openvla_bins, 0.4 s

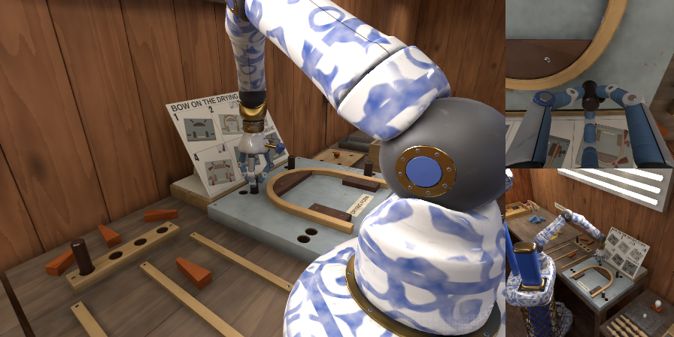R 6 34 812, 3 93 37, -94 15 -31, 22, tips 0 -17 145, 16 9 146, -18 11 146. Base. Camera 414, -6 -93 -37

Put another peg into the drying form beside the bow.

128 128 128 128 128 128 72 128 119 130 135 133 128 120 132 129 128 128 128
